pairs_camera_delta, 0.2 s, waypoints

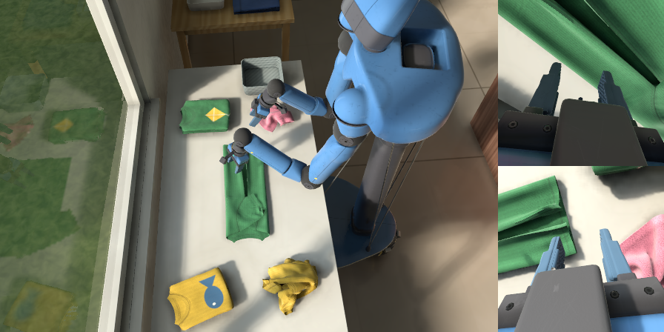R 19 -211 1989, -41 48 78, 4 -84 54, 48. L -62 -4 1939, -17 49 86, 52 78 -34, 51. Base. Camera 1676, -5 -56 -83

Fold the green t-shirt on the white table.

R: position x=+3 y=+10 z=+7 rotation rx=-2.7 ry=+1.3 rz=-2.6 | L: position x=-9 y=-15 z=+11 rotation rx=-2.1 ry=+2.8 rz=+2.4 grip=-3 | base forward=+0 left=+0 turn_left=+0.0
